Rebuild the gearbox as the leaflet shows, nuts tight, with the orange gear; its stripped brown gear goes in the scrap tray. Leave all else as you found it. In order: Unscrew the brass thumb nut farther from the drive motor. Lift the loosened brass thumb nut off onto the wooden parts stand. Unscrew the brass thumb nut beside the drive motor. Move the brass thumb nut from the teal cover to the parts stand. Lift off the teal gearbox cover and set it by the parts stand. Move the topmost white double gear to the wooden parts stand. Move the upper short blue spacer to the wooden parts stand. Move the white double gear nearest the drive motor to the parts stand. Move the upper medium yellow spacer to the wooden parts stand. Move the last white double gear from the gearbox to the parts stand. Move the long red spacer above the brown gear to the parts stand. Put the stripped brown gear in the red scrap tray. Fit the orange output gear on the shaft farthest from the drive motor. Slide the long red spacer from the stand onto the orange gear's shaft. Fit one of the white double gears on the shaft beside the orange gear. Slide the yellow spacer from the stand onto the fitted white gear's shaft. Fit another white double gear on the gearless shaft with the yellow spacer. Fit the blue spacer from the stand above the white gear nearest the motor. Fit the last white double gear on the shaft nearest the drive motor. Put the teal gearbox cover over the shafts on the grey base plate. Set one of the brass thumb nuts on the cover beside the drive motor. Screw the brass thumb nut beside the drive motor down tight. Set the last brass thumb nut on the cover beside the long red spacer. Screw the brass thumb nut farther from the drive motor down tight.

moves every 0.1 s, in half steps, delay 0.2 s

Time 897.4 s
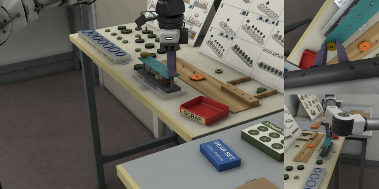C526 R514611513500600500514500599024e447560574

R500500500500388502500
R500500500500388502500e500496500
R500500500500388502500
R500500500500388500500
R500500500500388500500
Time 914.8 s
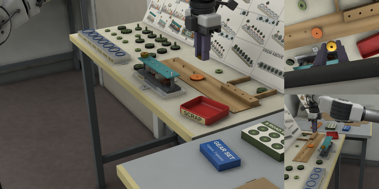C526 R537606524500600500534500406024e455548566

R535542518500612500500
R520552511500612500500
R509560504500610498500
R502560500500604498500
R498556500500570500500
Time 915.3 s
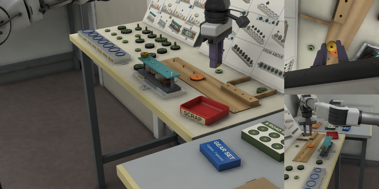C526 R546615529499600500438500422024e462556561

R500546500500534500500
R500526500
hold
R500504500500500500500
hold
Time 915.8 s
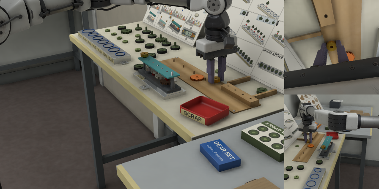C526 R546626529500600500411500455024e462563562

R500504500500500500510
hold
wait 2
R500494500
R498472501500500500500
R498446501500504500500
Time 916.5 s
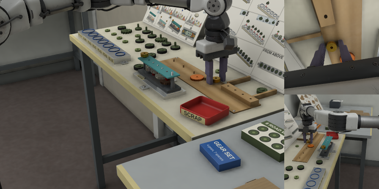C526 R546627529500600500410500456034e462563562

R490418506500512500500
R477404509500520500500
R448420521500524500500
R423446531500524500500e434478552
R407474540500524502500
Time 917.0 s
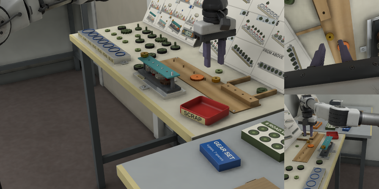C526 R544611530500600500407500463034e460555563

R400492540500524502500
R396500541500524502500
R395502543500526500500
R395502543500526500500
R398504540500524502500
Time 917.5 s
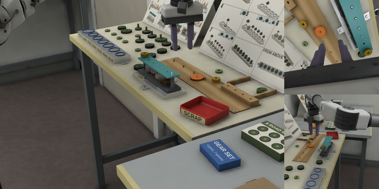C526 R520603540500600501401500485034e439552578

R412508535498520501500
R430512527498516501500
R461508516500510502500
R486504505
hold
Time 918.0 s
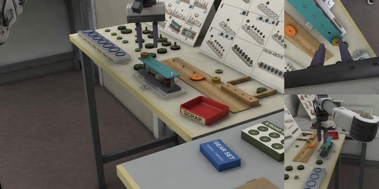C526 R496605550501600500400501505034e414554587

hold
R500514500
R502528500
R501532502
R500528500
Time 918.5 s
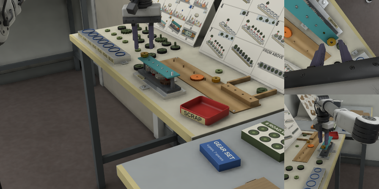C526 R495606551500600500400500506034e412554588

R500516500
R500506500
hold
R500500500500500500481
hold
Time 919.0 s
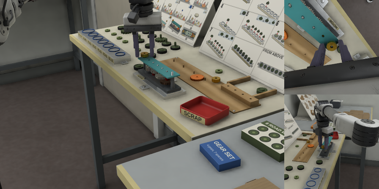C526 R495612551500600500400500506034e413557588

hold
hold
hold
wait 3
R500500500500454500500
R500500500500410500500
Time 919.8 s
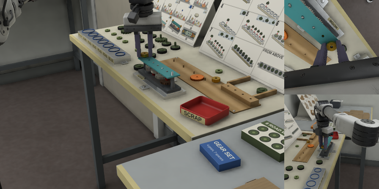C526 R495612551500600500400500506024e413557588

R500500500500392500500e498492500
R500500500500392500500
R500500500500392500500
R500500500500390500500
R500500500500390500500
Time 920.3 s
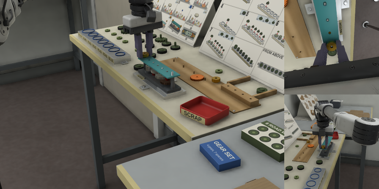C526 R495612551500600500427500432024e412554588

R500500500500392500500
R500500500500392502500
R500500500498390501500
R500500500498390500500
R500500500500392500500e499486498
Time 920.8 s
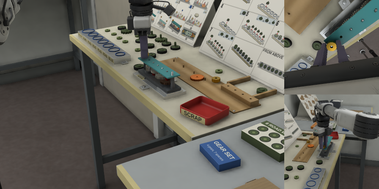C526 R495612551500600500507500400024e412550587

R500500500500392500500
R500500500498390500500
R500500500498390500500
R500500500498392500500
R500500500500392500500
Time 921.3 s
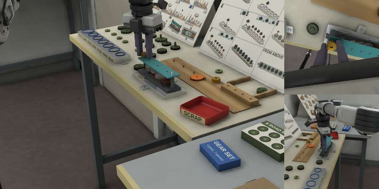C526 R495612551500600500588500452024e412545586

R500500500500390502500
R500500500500390502500e502478492
R500500500500398500500
R498502500500436500500
hold
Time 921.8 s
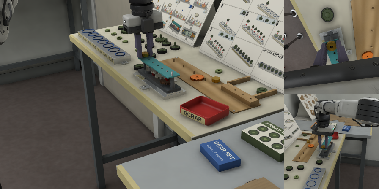C526 R495612551500600500588500548024e412538584

hold
hold
R500502500500500502510
hold
R500502500500502500500
R500502500500512500500
